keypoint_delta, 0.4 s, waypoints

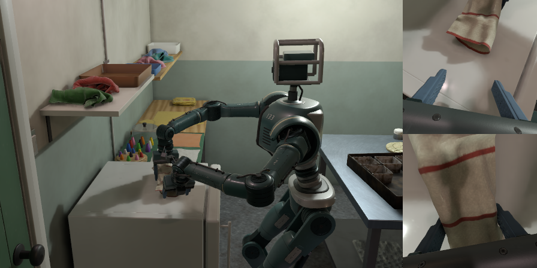R -158 738 1602, -2 100 0, -97 -1 -23, 75. L -100 706 1378, -17 79 59, 96 0 28, 78. Base. Camera 773, 0 32 95, 100 0 0

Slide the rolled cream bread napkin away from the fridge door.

R500495500495500499504500501 L500500500 B500500500
